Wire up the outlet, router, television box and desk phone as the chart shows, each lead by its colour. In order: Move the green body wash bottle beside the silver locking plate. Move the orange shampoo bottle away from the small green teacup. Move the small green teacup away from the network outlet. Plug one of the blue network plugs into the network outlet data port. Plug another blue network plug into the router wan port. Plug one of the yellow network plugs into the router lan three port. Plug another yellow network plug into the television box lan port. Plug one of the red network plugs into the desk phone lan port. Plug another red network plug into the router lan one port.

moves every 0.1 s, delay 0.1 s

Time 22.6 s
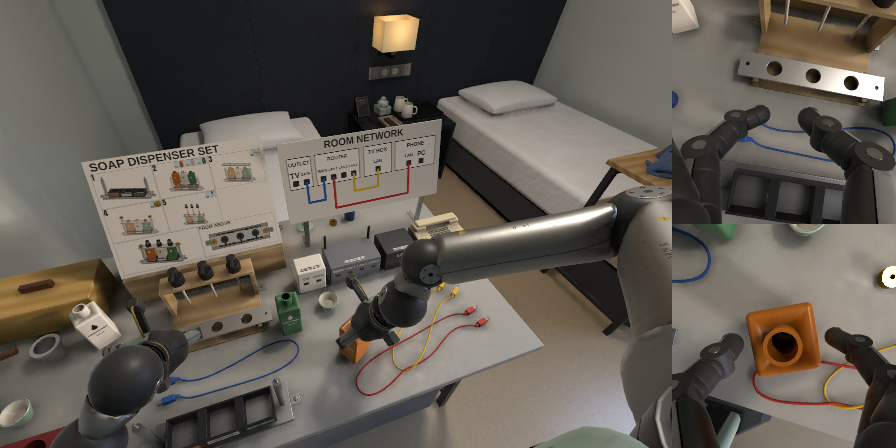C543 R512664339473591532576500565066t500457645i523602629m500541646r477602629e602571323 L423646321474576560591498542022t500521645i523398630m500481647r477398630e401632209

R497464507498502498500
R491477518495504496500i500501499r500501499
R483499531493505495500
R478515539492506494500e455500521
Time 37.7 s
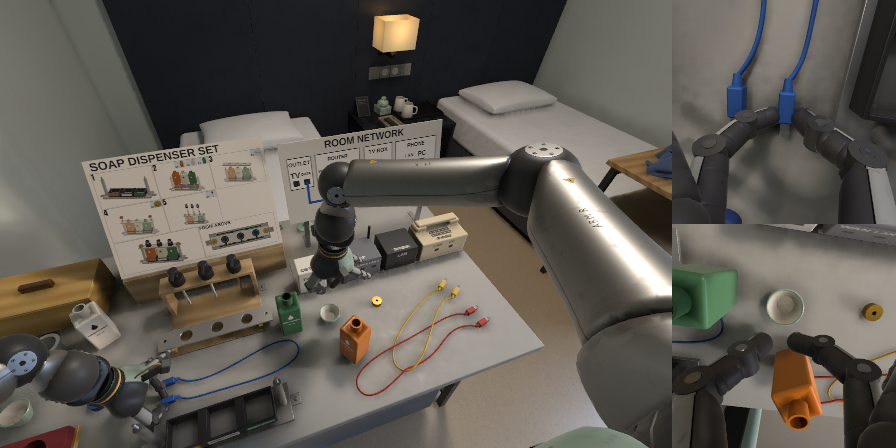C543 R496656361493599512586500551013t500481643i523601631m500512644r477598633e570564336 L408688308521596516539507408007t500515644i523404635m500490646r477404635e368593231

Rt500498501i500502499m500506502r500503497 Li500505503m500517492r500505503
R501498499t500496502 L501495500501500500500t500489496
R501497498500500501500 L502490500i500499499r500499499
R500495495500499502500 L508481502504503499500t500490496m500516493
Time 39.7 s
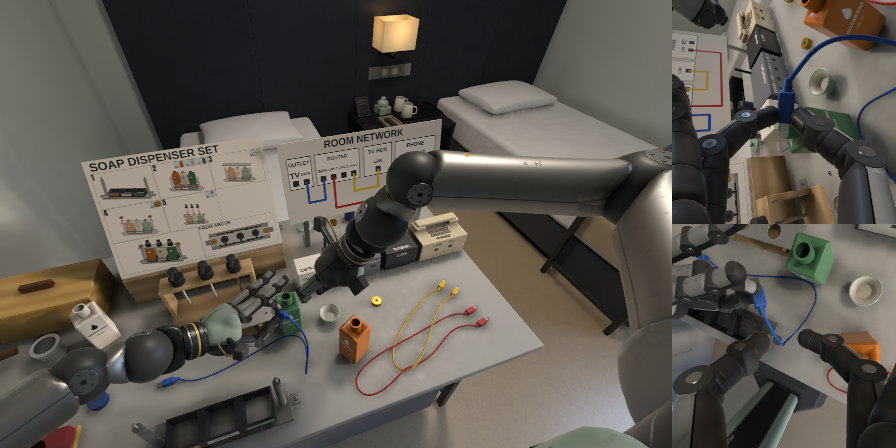C543 R490631338452587508569532565022t500479645i523602630m500519646r477602629e597561327 L471647336575538555491587452008t500514644i523416643m500489646r477416643e375604234

R496503497 L517490507509506497500m500514493
L509494502505503499500
hold
L501499499t500489495m500517492
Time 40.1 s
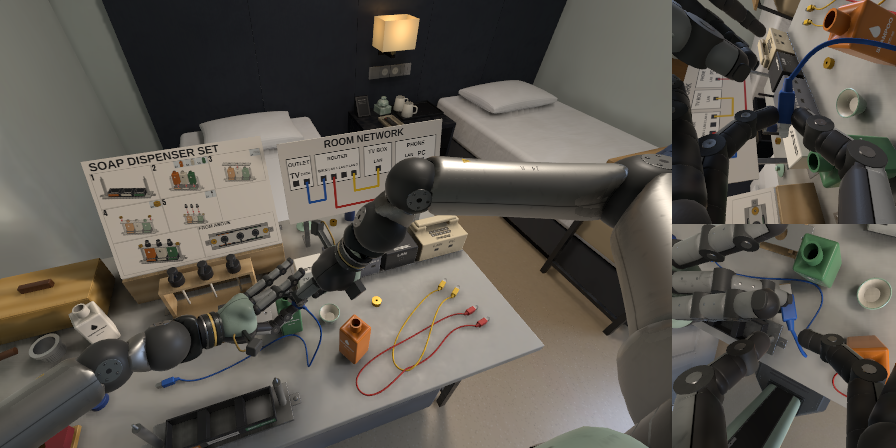C543 R488632337450586508568533565022t500479645i523602630m500519646r477602629e597563327 L479643339580529553490593464008t500514644i523416643m500489646r477416643e378606239

L500500499500500499500t500487495m500519491
Lt500486494m500520490
Lm500521490
hold
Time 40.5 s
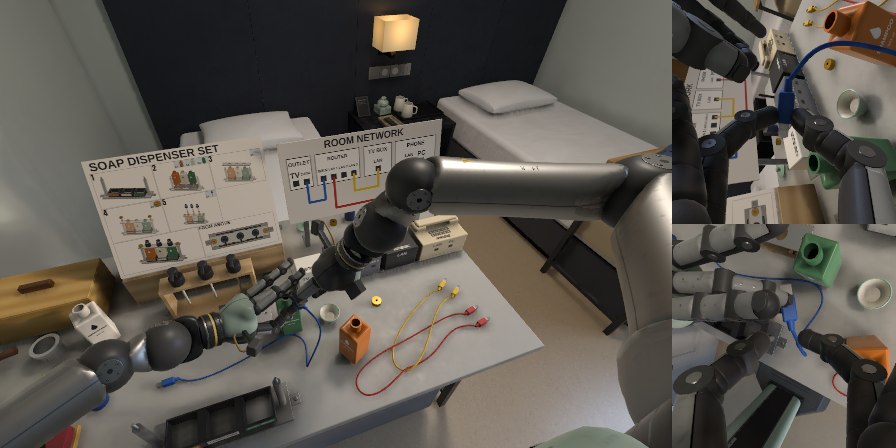C543 R488632337450586508568533565022t500479645i523602630m500519646r477602629e597563327 L479643339580528553491593464007t500514644i523416643m500489646r477416643e379607239

hold
hold
R500500498 L499500498t500487495m500520491
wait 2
Lt500488495m500518492
Lt500489495m500517492
R499500499499500501500 Lt500490496m500516493
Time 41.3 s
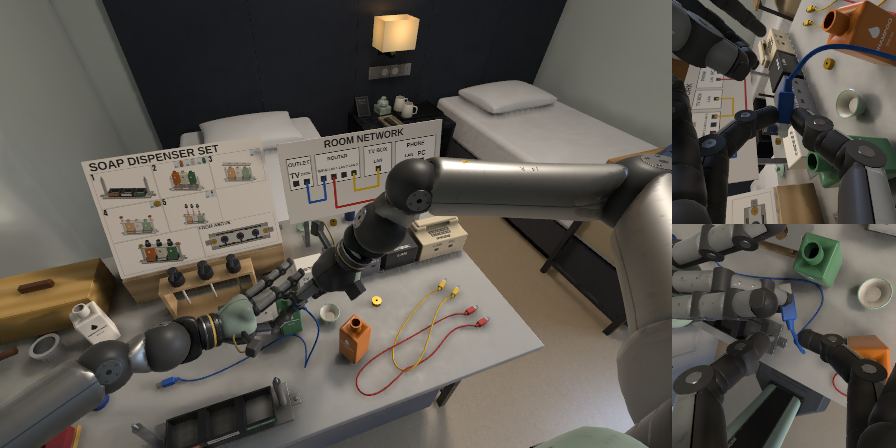C543 R488632337450586508568533565022t500479645i523602630m500519646r477602629e597563327 L478643339580528553491593463007t500514644i523416643m500489646r477416643e378606238

R499503500
R498508502499500502500 Lt500491496m500515493
R495513503498500503500
R493515504498501503500 Lm500515494
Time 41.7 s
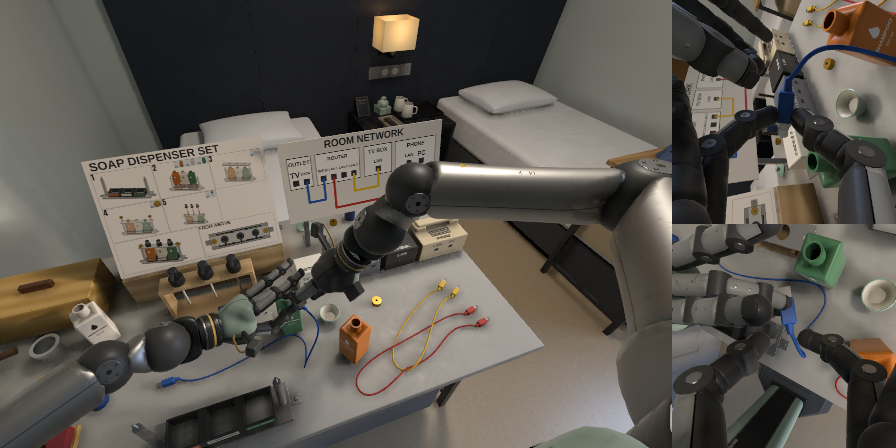C543 R487635338448585506567536565022t500479645i523602630m500519646r477602629e597564327 L478643339580528553491593463008t500514644i523416643m500489646r477416643e378606239

R492515503498501502500
R493513501
R495508499
R498503499
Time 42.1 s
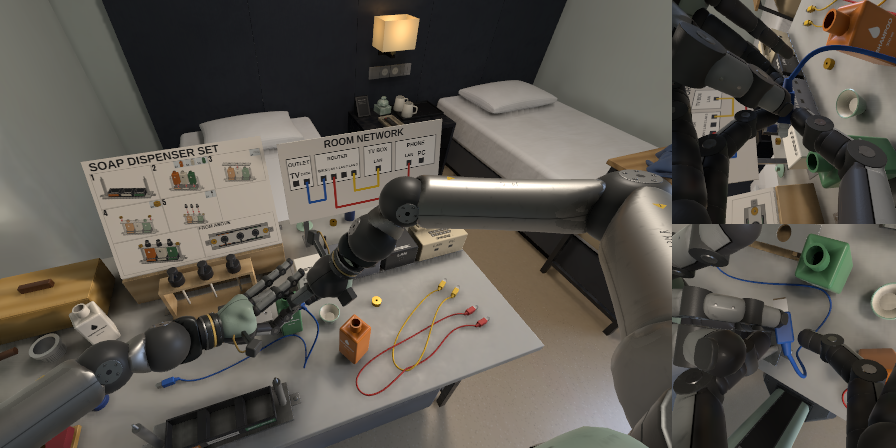C543 R484641339446584504567539563022t500479645i523602630m500519646r477602629e596568327 L478643339580528553491593463008t500514644i523416643m500489646r477416643e378606238

hold
Lm500514494
Lt500492497
Rt500501500 Lm500513494
Rt500504500m500497500
Rt500505500m500495500
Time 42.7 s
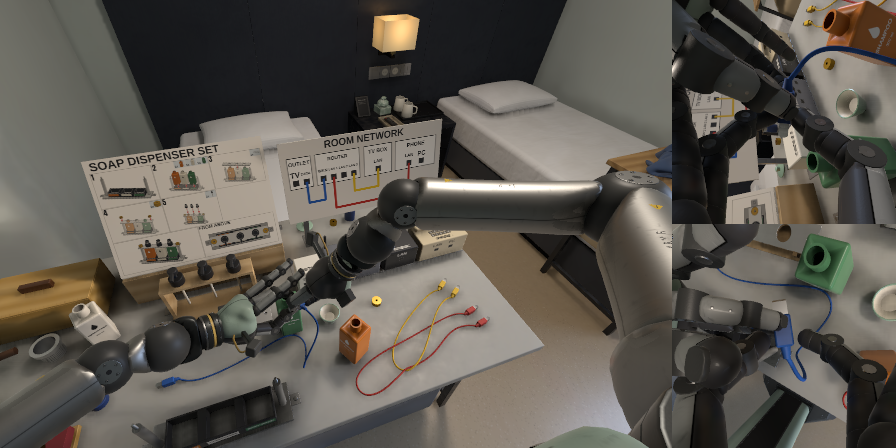C543 R484641339446584505567539563022t500479645i523602630m500519646r477602629e595569327 L478643339580528553491593463008t500514644i523416643m500489646r477416643e378606238

Rt500505500
Rt500505500m500495500
Rt500505500m500495500
Rt500501499m500498499
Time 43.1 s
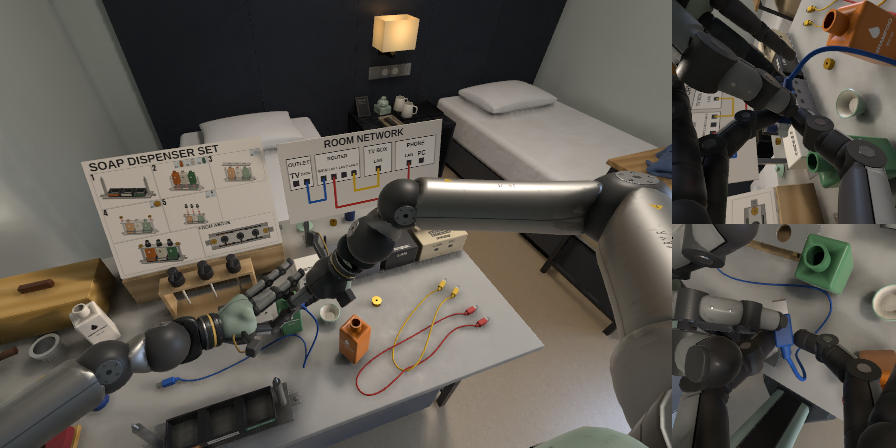C543 R484641339446584505567539563013t500484645i523602630m500515647r477602629e595569327 L478643339580528553491593463008t500514644i523416643m500489646r477416643e378606238

Rt500512495i500499501m500481491r500497503
Rt500522488i500496504m500466480r500494505
Rt500528483i500493506m500460472
Ri500492506m500461474r500494505
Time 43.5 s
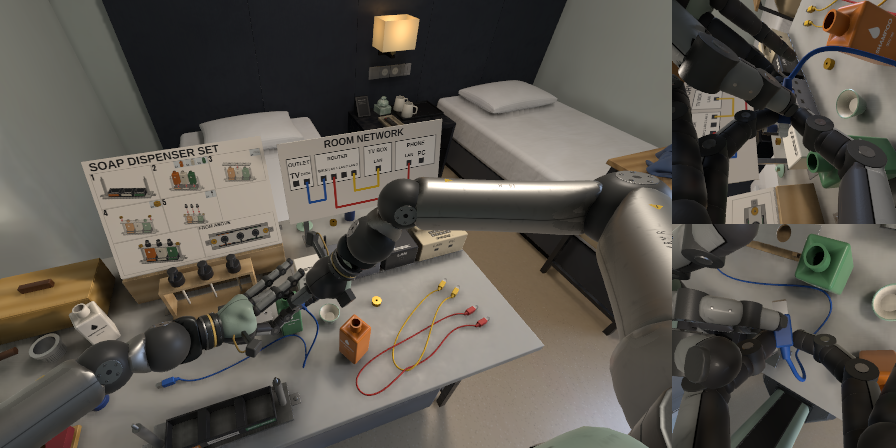C543 R484641339446584505567539563009t500486645i523601631m500513646r477600631e595569327 L478643339580528553491593463008t500514644i523416643m500489646r477416643e378606238

Rt500527484i500493505m500460473r500494505
Rt500527485i500494505r500493505
Ri500493504r500493505
Ri500493504
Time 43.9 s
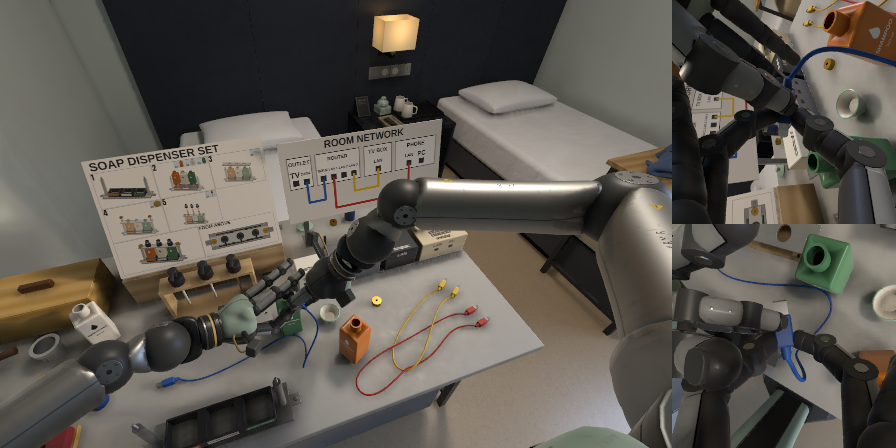C543 R484641339446584505567539563008t500487644i523592637m500513646r477593637e595569327 L478643339580528553491593463008t500514644i523416643m500489646r477416643e378606239

Ri500494504r500495503
Ri500493504r500497502 Lt500496499i500498499m500507498r500498499
Lt500501500i500499500m500500501r500499500
Ri500498501r500498501 Lm500499500
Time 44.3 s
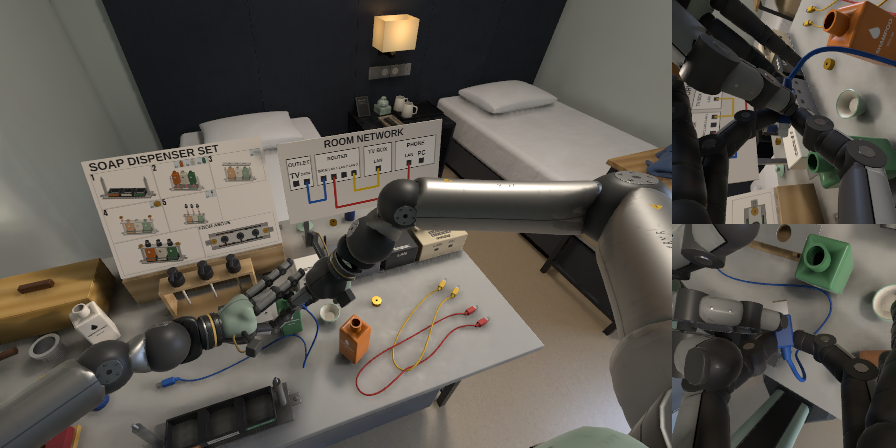C543 R484641339446584505567539563008t500487644i523585642m500513646r477587641e595569327 L478643339580528553491593463008t500514644i523416643m500488646r477416643e378606239

Ri500499500r500499500 Lt500501500
Lt500501500i500501500m500500499r500501500
Ri500498501r500498501 Lt500502500i500498499m500498499r500498499
Ri500497501r500496502 Lt500505500i500495497m500494499r500495497
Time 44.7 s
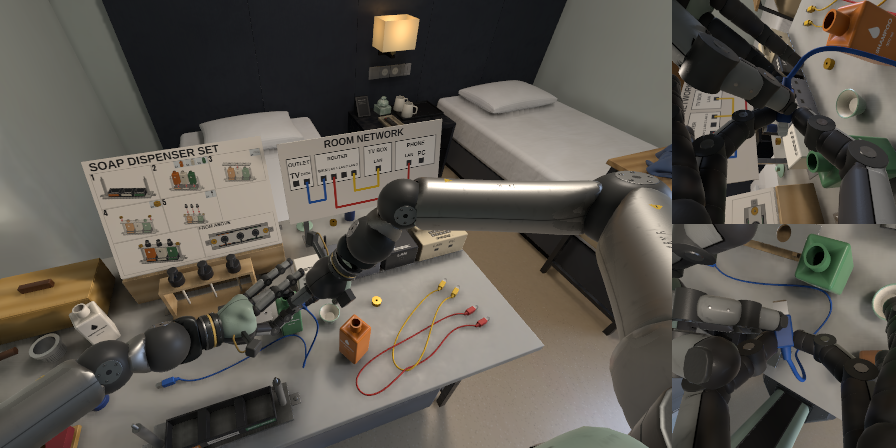C543 R484641339446584505567539563008t500487644i523581644m500513646r477585642e595569327 L478643339580528553491593463012t500516645i523416643m500486647r477416643e378606238

Li500488492m500493499r500488492
Li500488492m500496500r500488492
Rr500497501 Li500492494r500492494
L498498497i500495496r500495496
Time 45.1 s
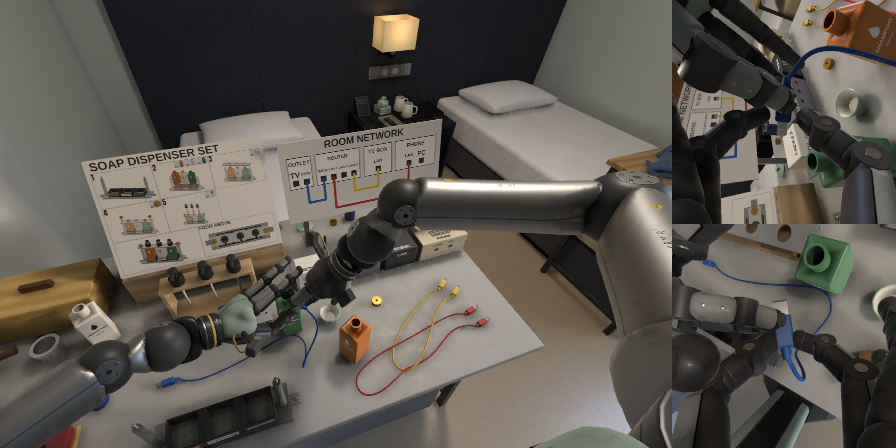C543 R484641339446584505567539563008t500487644i523578645m500513646r477582644e595569327 L478643339580528553491593463022t500520645i523407638m500481646r477407638e378606238

L493496494i500493494r500493494
Rr500498501 L484492489500500501500
L474488483
R500502501501501500500 L465487479497498501500
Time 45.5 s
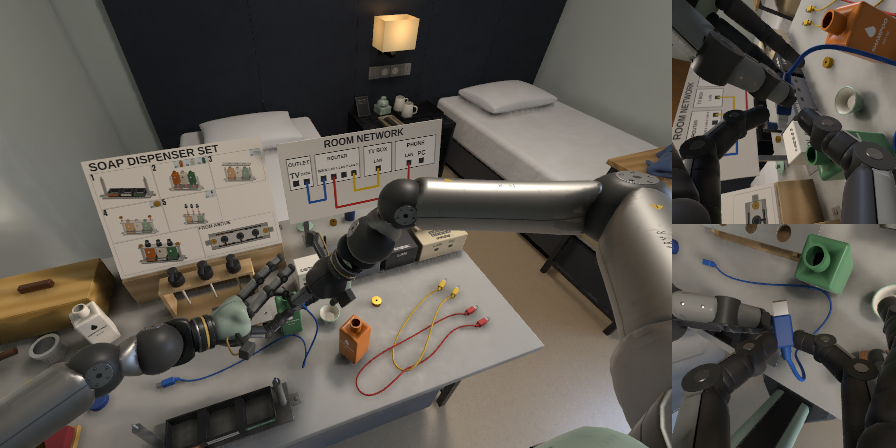C543 R484641339446584505567539563008t500487644i523578645m500513646r477579645e595569327 L475642337580529553491593463022t500521645i523400631m500481646r477400631e376605235

R502505505503503499500 L458489477492495502500i500499499r500499499
R505511512505507496500 L455496479487491503500
R508517520508512494500 L456507484483487505500e484474478
R510522528511515492500 L460515488481486506500
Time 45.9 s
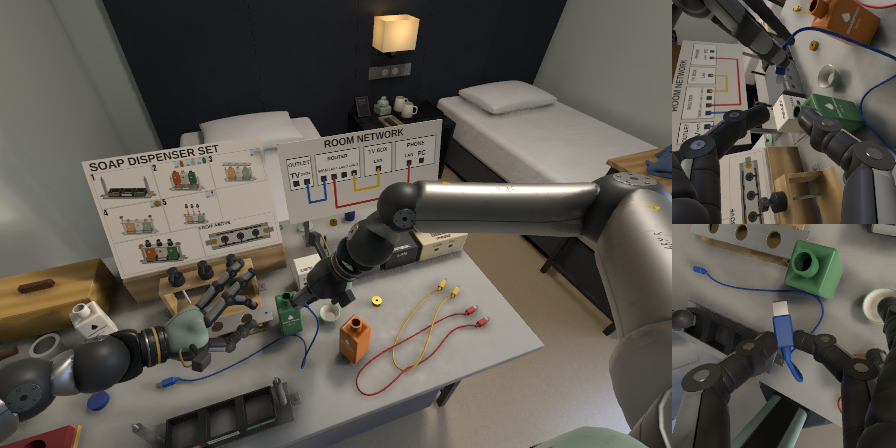C543 R485644342449585511571535561008t500487644i523578645m500513646r477578645e594570328 L457638328575538555491587452022t500521645i523398629m500481646r477398629e367595223

R512526533513518491500e480506508 L462518491481485506500
R513528535514520490500 L464518492480485506500
R512529536514520490500 L464517492480485506500
R510529533512517492500 L465517493480485506500
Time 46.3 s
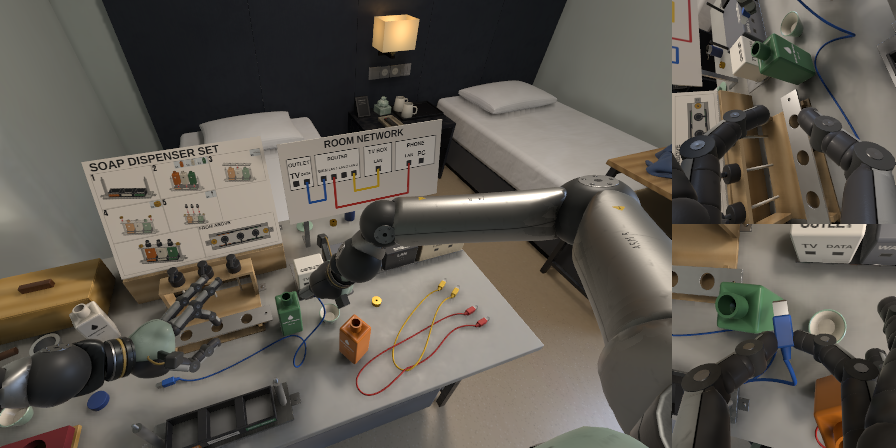C543 R490655357466587537588515545008t500487644i523578645m500513646r477578645e587573330 L440646324558560556498569428022t500521645i523398629m500481646r477398629e363587218

R507529530510514493500 L466517493480485506500
R504524522507509495500 L467516493480486506500
R501516513504504498500 L466515493480486507500
R501509506 L467516494480485507500
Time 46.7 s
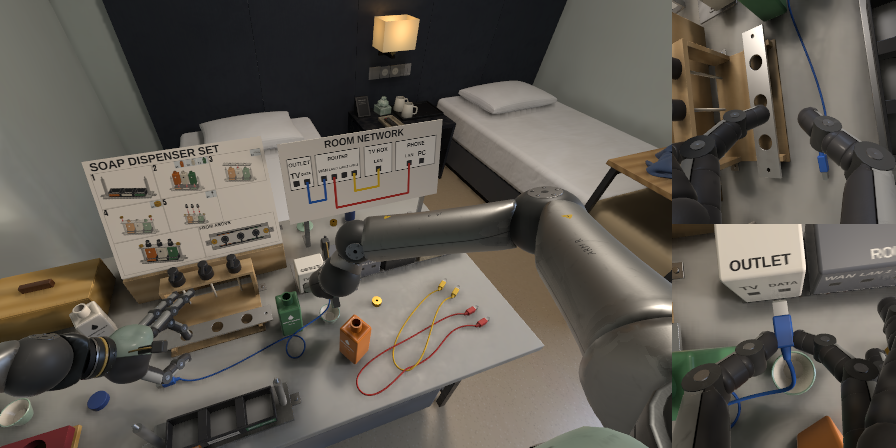C543 R493667370484583554596501527008t500487644i523578645m500513646r477578645e576579332 L424655320541579546511545411022t500521645i523398629m500481646r477398629e363584221

L467519494480485506500
L470524494482487506500
L475527495485489505500e507504524
R500499499 L483525496489493504500e507505519
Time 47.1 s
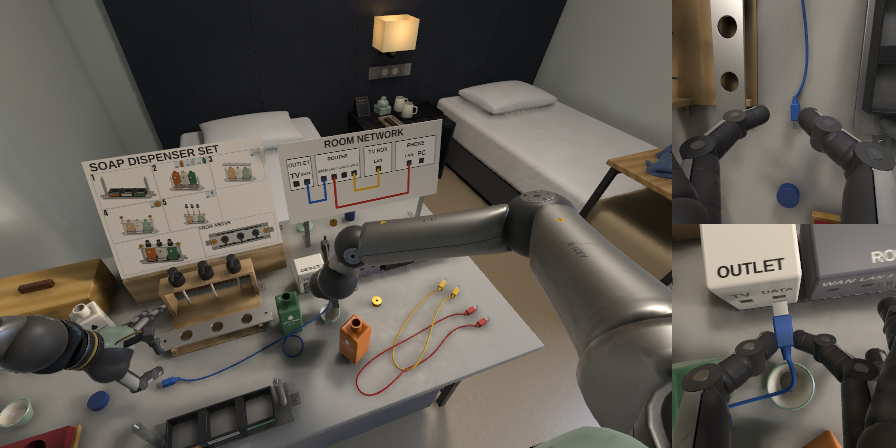C543 R493670372485582555597500526008t500487644i523578645m500513646r477578645e575580332 L409664317525593528528520406022t500521645i523398629m500481646r477398629e364585229

L492518498495497502500e505505511
L499511498
hold
hold
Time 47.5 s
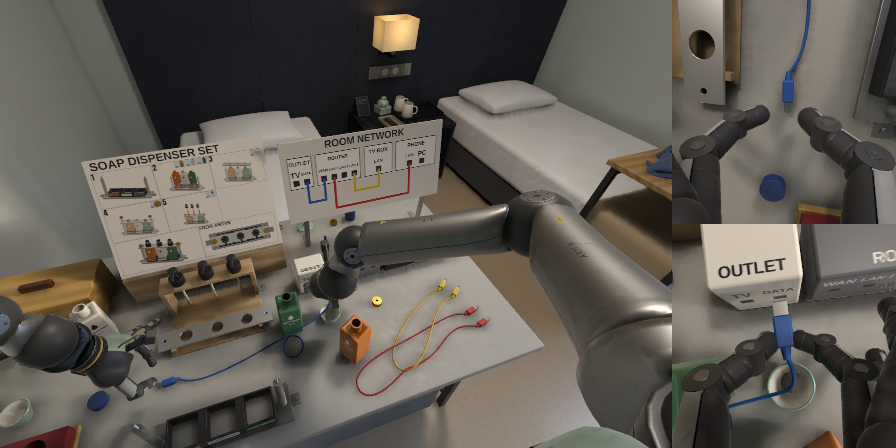C543 R493670371485582555597500526008t500487644i523578645m500513646r477578645e575580332 L404672316521596520534512407022t500521645i523398629m500481646r477398629e366586234

hold
hold
hold
hold
L502499500
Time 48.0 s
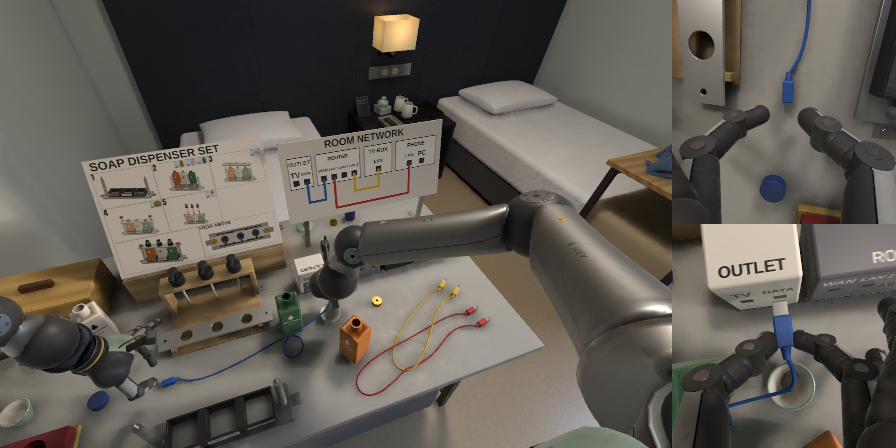C543 R493670372485582555597500526008t500487644i523578645m500513646r477578645e575580332 L404672316521596520534512407022t500521645i523398629m500481646r477398629e366586234

hold
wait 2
R500500500
R499501502500500499500
R499505504
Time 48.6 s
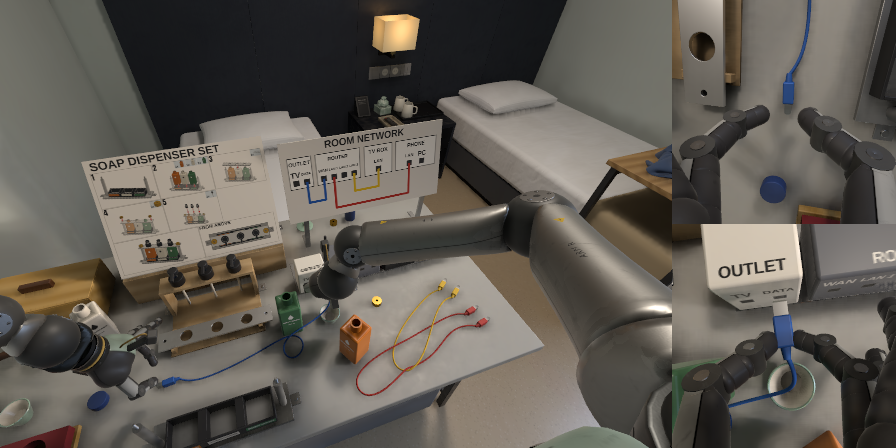C543 R493670372485582555597500526008t500487644i523578645m500513646r477578645e575580332 L404672317521596520534512407022t500521645i523398629m500481646r477398629e366586234

R499509504501500499500
R500514503
R500516502
R500514501
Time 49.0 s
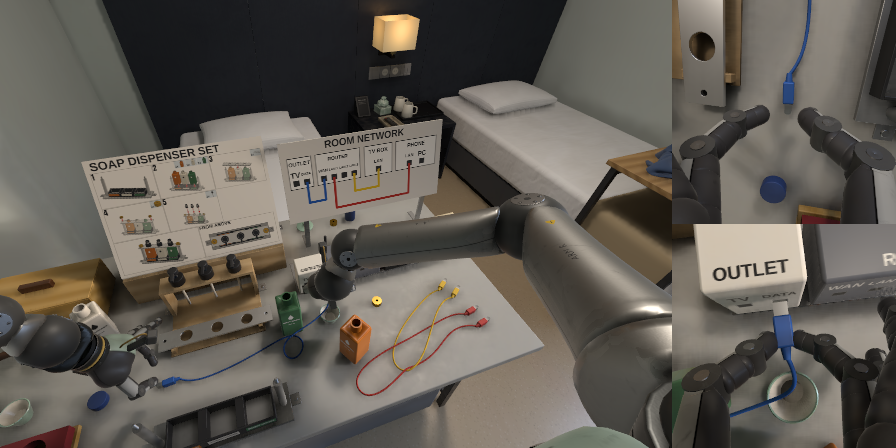C543 R492674374486582556596498526008t500487644i523578645m500513646r477578645e573582332 L404672317521596520534512407022t500521645i523398629m500481646r477398629e366586234

R500511500
R500506501
R500501504
R499499505
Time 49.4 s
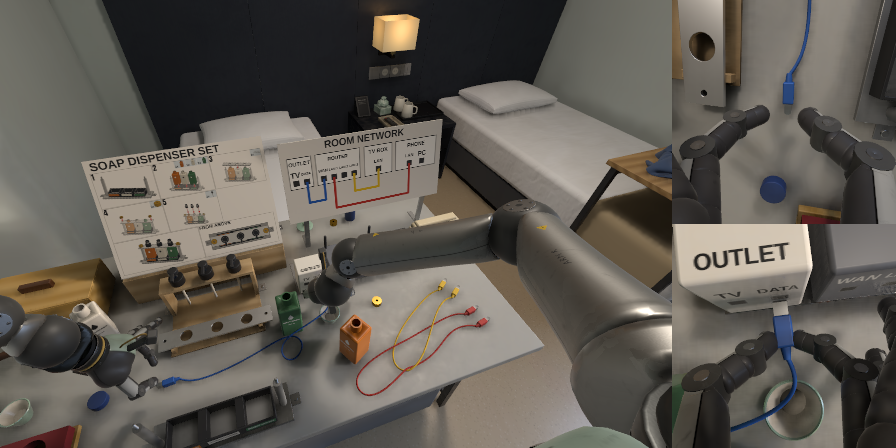C543 R492679374486582556597498526008t500487644i523578645m500513646r477578645e571584332 L404672317521596520534512407022t500521645i523398629m500481646r477398629e366586234

R499499503
R500499502
R500498502
hold
